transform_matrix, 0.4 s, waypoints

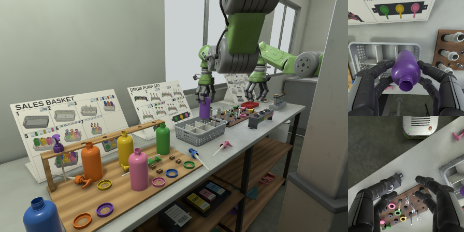R 528 -193 1039, 0 0 -100, 0 100 0, 41, tips 18 -29 147, 18 28 147, -18 28 147, -18 -28 147. L 614 71 1023, 0 0 -100, 50 -86 0, 43, tips 19 29 146, 18 -30 146, -18 -30 146, -18 29 146. Base. Camera -375 493 1276, 92 -22 -31, -23 -97 0
right matrix: -1.000 0.000 -0.002 0.528 0.000 1.000 0.000 -0.193 0.002 0.000 -1.000 1.039; gripper: 0.041; thumb: 0.018 -0.029 0.147; index: 0.018 0.028 0.147; middle: -0.018 0.028 0.147; ring: -0.018 -0.028 0.147
left matrix: 0.863 0.505 -0.004 0.614 0.505 -0.863 0.002 0.071 -0.003 -0.004 -1.000 1.023; gripper: 0.043; thumb: 0.019 0.029 0.146; index: 0.018 -0.030 0.146; middle: -0.018 -0.030 0.146; ring: -0.018 0.029 0.146
base: 0.000 0.000 0.000

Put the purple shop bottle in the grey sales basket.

right matrix: -1.000 0.000 -0.001 0.528 0.000 1.000 -0.001 -0.193 0.001 -0.001 -1.000 1.039
left matrix: 0.863 0.505 -0.004 0.614 0.505 -0.863 0.002 0.071 -0.003 -0.004 -1.000 0.970; gripper: 0.028; thumb: 0.018 0.015 0.142; index: 0.018 -0.008 0.140; middle: -0.018 -0.008 0.140; ring: -0.018 0.007 0.140
